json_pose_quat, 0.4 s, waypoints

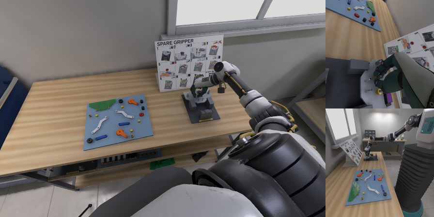R 437 -510 863, 7 4 -100, 77 63 7, 4, tips 14 36 124, 24 54 126, 6 57 125, -10 42 58, -21 41 52. Base. Head -31 53. Camera 60 -45 1493, 51 -31 -80, -52 -85 0
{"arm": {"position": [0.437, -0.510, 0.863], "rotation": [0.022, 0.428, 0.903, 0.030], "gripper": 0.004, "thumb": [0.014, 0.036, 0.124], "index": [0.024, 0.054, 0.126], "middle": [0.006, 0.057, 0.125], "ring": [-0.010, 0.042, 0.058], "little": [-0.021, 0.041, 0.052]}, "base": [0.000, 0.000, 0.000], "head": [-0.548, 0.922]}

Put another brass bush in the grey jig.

{"arm": {"position": [0.437, -0.510, 0.862], "gripper": 0.005, "index": [0.024, 0.056, 0.126], "middle": [0.006, 0.058, 0.125], "ring": [-0.010, 0.043, 0.058], "little": [-0.021, 0.041, 0.051]}, "head": [-0.547, 0.922]}
